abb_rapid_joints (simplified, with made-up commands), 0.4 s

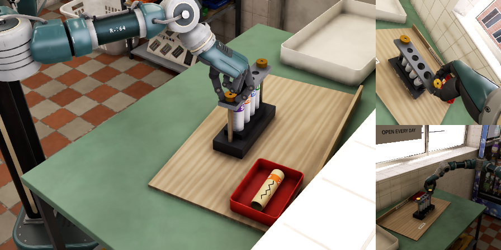R joints 90 71 -90 93 69 -60 36, 601 -383 177, -1 0 -100, 99 -15 -1, 20, tips 14 30 124, 24 64 125, 7 65 125, -10 41 57, -22 42 51. Torso joints 695. Base. Camera 530 -1220 748, -3 79 -61, 100 -1 -5
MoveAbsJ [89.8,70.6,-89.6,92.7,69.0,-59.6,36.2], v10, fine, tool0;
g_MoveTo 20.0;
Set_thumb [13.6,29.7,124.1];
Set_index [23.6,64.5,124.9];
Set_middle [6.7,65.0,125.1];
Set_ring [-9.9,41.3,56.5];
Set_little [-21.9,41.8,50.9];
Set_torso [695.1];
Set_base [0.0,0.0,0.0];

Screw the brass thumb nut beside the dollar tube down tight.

MoveAbsJ [89.3,58.6,-88.8,90.3,52.6,-92.3,90.5], v150, fine, tool0;
g_MoveTo 4.9;
Set_thumb [17.6,46.7,119.1];
Set_index [22.4,57.1,123.1];
Set_middle [6.3,56.7,122.0];
Set_ring [-9.9,42.3,56.0];
Set_little [-21.6,41.9,50.5];
